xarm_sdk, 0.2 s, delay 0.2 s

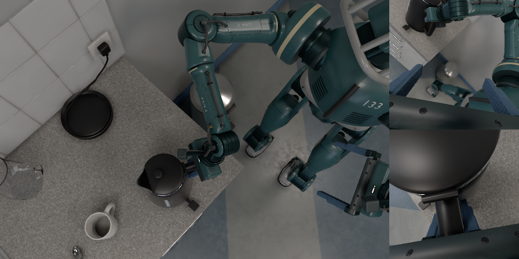R 540 -186 123, 41 -20 -89, -44 -90 0, 24. L 348 81 367, 4 -75 -66, -82 -40 41, 110. Camera 660 -49 1114, -21 -21 -95, -69 72 0
right.set_servo_cartesian([540.2, -185.8, 122.8, -179.9, -26.8, -26.2])
right.set_gripper_position(186)
left.set_servo_cartesian([347.7, 81.4, 367.2, 147.8, -38.9, -42.2])
left.set_gripper_position(850)

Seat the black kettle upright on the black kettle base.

right.set_servo_cartesian([541.5, -192.9, 161.0, -179.8, -28.7, -26.0])
right.set_gripper_position(0)
left.set_servo_cartesian([347.8, 81.3, 367.1, 147.8, -38.9, -42.2])
